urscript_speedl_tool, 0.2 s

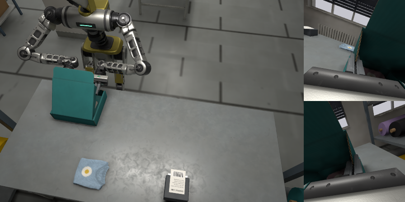R -572 1052 770, -27 2 -96, -96 10 27, 3. L -336 1054 729, -8 2 -100, -99 -10 7, 3. Base. Camera 1207, 0 84 54, 100 0 0

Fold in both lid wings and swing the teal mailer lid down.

speedl(in_tool([0.000, 0.000, 0.000, 0.00, 0.00, 0.00]), a=5) # right
rq_move(244) # right
speedl(in_tool([0.000, 0.000, 0.000, 0.00, 0.00, 0.00]), a=5) # left
rq_move(245) # left
set_base([0.000, 0.000, 0.00])
